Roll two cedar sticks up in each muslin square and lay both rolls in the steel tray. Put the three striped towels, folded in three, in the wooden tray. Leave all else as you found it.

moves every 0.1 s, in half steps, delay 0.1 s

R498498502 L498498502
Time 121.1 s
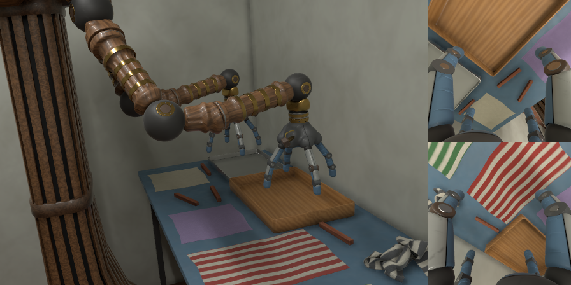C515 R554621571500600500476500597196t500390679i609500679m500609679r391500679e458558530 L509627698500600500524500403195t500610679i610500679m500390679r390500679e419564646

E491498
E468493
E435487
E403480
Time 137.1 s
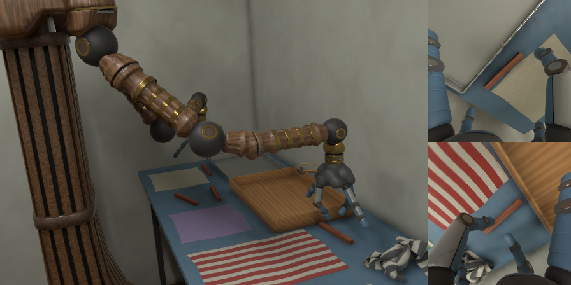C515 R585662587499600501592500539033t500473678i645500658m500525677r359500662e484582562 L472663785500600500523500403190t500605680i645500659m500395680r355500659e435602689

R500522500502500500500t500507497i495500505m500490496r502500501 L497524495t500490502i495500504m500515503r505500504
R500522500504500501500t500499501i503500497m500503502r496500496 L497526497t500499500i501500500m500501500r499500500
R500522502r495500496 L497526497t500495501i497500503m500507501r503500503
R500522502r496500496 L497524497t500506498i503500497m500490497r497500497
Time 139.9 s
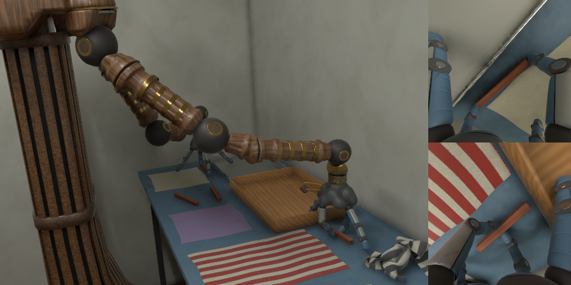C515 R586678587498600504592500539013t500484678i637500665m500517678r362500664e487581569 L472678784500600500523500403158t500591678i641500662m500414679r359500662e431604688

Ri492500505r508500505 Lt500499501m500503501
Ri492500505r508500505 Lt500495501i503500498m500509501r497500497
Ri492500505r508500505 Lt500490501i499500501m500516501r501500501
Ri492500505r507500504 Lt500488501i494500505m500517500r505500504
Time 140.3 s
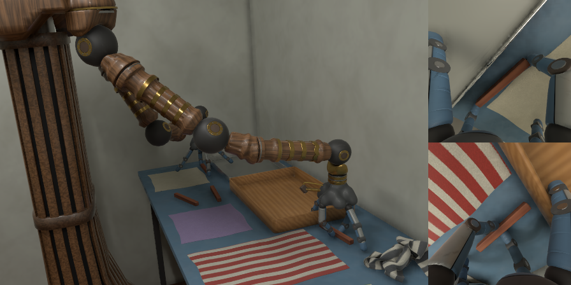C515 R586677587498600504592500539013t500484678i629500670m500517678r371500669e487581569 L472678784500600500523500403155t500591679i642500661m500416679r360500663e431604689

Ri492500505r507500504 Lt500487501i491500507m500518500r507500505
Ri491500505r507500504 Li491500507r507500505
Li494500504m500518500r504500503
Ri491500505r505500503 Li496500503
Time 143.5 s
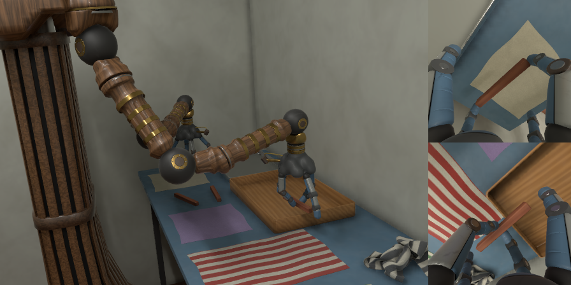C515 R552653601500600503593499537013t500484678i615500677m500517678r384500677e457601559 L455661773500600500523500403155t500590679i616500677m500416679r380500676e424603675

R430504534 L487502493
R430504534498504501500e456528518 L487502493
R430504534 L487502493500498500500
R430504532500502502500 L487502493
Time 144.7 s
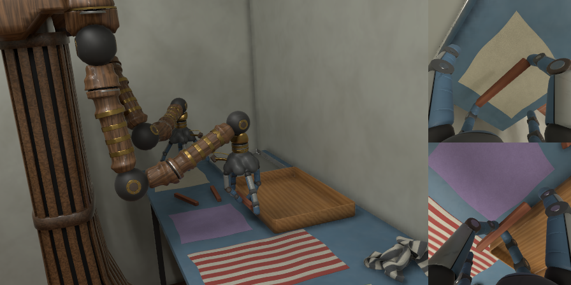C515 R510655621501600502595499530013t500484678i615500677m500517678r384500677e419620582 L448663768500600500524500403155t500590679i616500677m500416679r380500676e421602668

R450504520e493492447 L492502492
R438504526500502502500e499486428 L489502493
R431504530500504502500e505480423 L485502492
R428504534e512478427 L485504492
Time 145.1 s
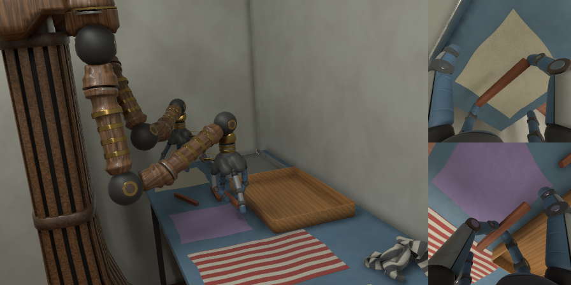C515 R497656627501600500596499528013t500484678i615500677m500517678r384500677e418617566 L446664767500600500524500403155t500590679i616500677m500416679r380500676e420602666

R428508534501502502500e518476434 L489506495
R432514533501504502500e523474440 L489508495
R449530524e532472446 L491514496
R469554515e539470450 L490524498
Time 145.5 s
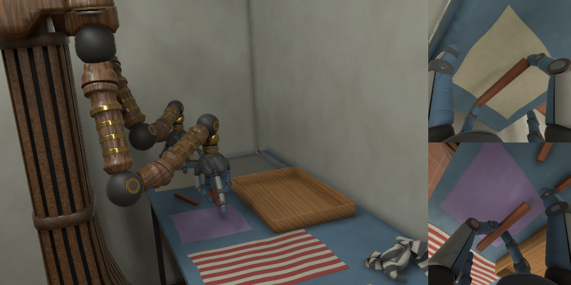C515 R483660633501600499597499525013t500484678i615500677m500517678r384500677e423611551 L444666765500600500524500403155t500590679i616500677m500416679r380500676e419601665

R484560506501500502500e539472458 L492526498
R493548502e537474466 L498522500
R498528500e528482478 L498514500
R500510500e513492491
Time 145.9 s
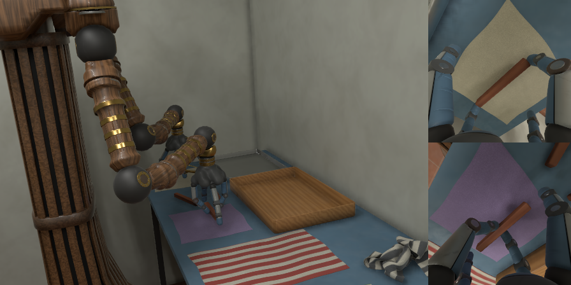C515 R481671634500600499597500525013t500484678i615500677m500517678r384500677e430606544 L443671765500600500524500403155t500590679i616500677m500416679r380500676e418602664

hold
hold
hold
hold
hold
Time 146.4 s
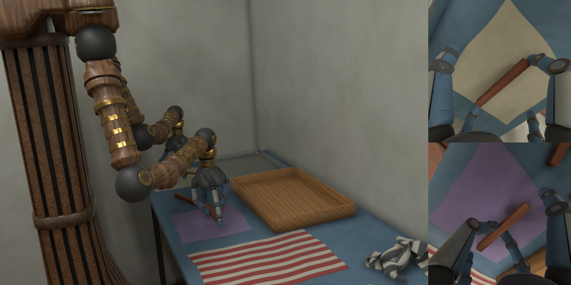C515 R481671634500600500597500525013t500484678i615500677m500517678r384500677e431606544 L443671765500600500524500403155t500590679i616500677m500416679r380500676e418602664

R500500500
hold
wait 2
R500500502 L498502501
R500504500 L500506500
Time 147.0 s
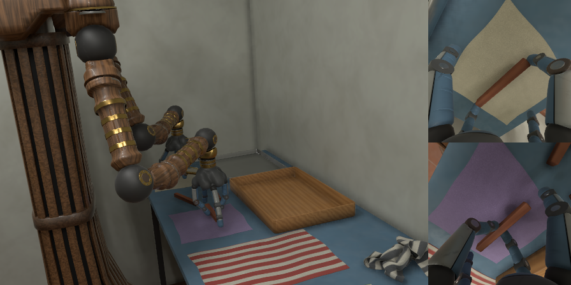C515 R482672634500600500597500525013t500484678i615500677m500517678r384500677e431606544 L443671765500600500524500403155t500590679i616500677m500416679r380500676e418602664

R500508500 L500508500
R500510500 L498510500
R500510500500502500500 L499512498
R500510500 L499512498
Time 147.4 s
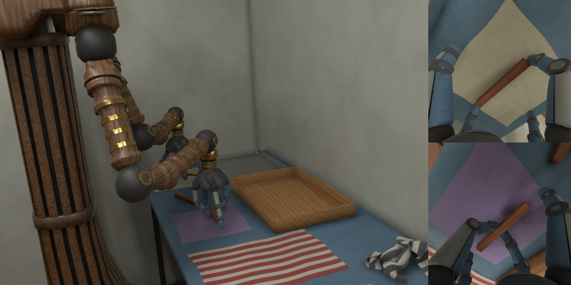C515 R482674634500600500597500525013t500484678i615500677m500517678r384500677e431606544 L444674765500600500524500403155t500590679i616500677m500416679r380500676e418601664

R500510498 L498512500
R500510498 L498512500
R500508500 L498510500
R498506500500502500500 L498506500
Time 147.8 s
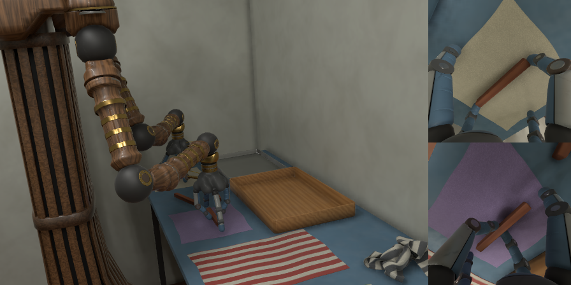C515 R483676633500600500597500524013t500484678i615500677m500517678r384500677e430606544 L444676764500600500524500403155t500590679i616500677m500416679r380500676e418601664

R498502501
hold
hold
hold
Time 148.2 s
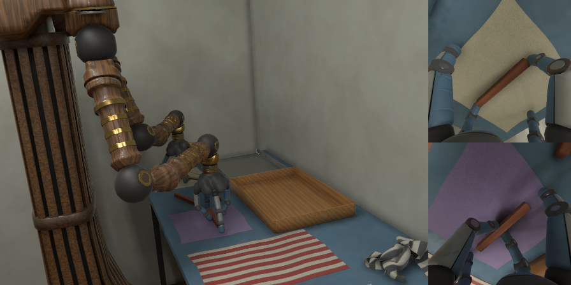C515 R483677633500600500597500524013t500484678i615500677m500517678r384500677e430606544 L444677764500600500524500403155t500590679i616500677m500416679r380500676e418601664

Rt500505498m500493497 Lt500494500m500509500
Rt500501500m500499500 Lt500499500m500500501
Rt500499500m500501500 Lt500501500m500499500
Rt500498499m500501499 Lt500502500m500499500
Rt500498499m500502499 Lt500502501m500499500
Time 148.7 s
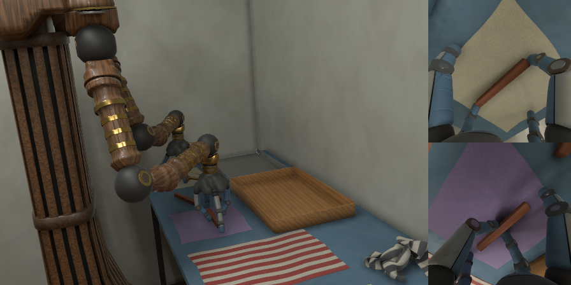C515 R483677633500600500597500524017t500482679i615500677m500518679r384500677e430606544 L444677764500600500524500403159t500592679i616500677m500414679r380500676e418601664

Rt500498500m500503500 Lt500502501m500498500
Rt500493500i513500494m500508500r487500493 Lt500510501i513500494m500487500r489500494
Rt500493501i520500489r483500491 Lt500511500i520500489m500485500r484500490
Ri522500486m500505501r483500490 Li519500489r486500491
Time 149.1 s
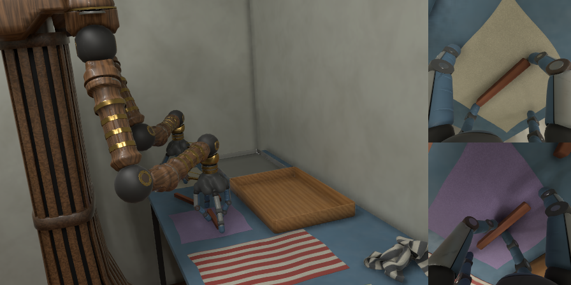C515 R483677633500600500597500524029t500476678i627500672m500524678r374500672e430606544 L444677764500600500524500403180t500602680i627500672m500403680r371500671e418601664

Rt500498500i515500490m500502501r484500489 Lt500501499i514500490r489500492
Rt500499500i511500491r487500490 Lt500498499i511500491r489500491
Rt500499500r490500492 Lt500497499i508500493
Ri504500496 Lr494500495
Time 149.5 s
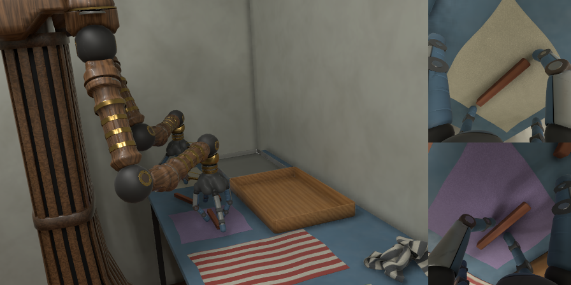C515 R483677633500600500597500524033t500474679i642500661m500527679r358500661e430606544 L444677764500600500524500403184t500602679i642500661m500399679r358500661e418601664

Li503500498
hold
R498488500 L498490500t500501500
R498472500i501500500 L498472500e500500502
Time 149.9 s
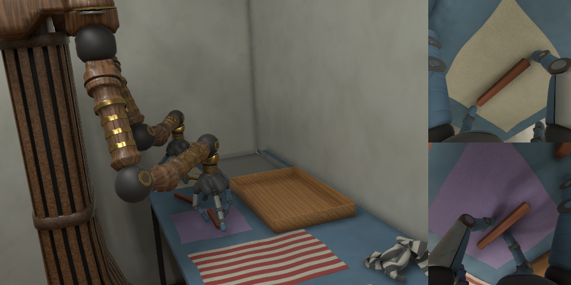C515 R483677633500600500597500524034t500473679i645500658m500527679r354500658e430606544 L444677764500600500524500403183t500601679i645500658m500399679r354500658e418601663

R498460501 L500460502i502500498e501500502
R498456501 L498458501e505500503
R500458502 L498458501e505500503
R498458501498500500500 L498456501e507500506
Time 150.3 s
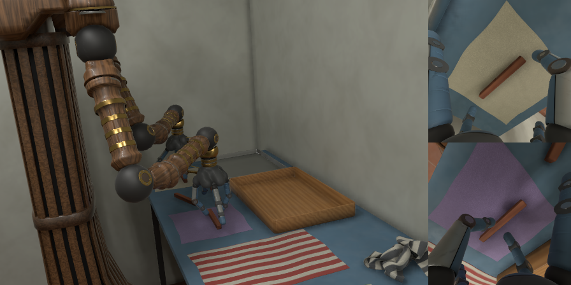C515 R483667633500600500597500524034t500473679i646500657m500527679r354500658e431605543 L444667764500600500524500403184t500602678i644500659m500399679r354500658e418601663

R498466501 L498468501e505498505
L498486500e503500505
hold
hold
